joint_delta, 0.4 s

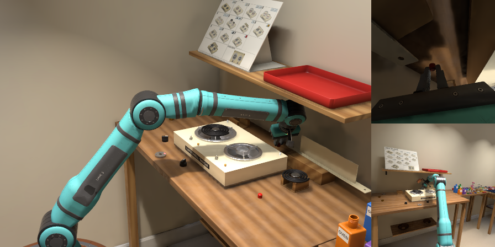R joints 37 33 67 36 82 -102, 867 -447 46, 36 46 -81, -84 53 -7, 15. Base. Camera -627 -1351 826, 67 64 -38, 69 -72 -1

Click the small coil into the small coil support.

R574431587608498359485 B500500500
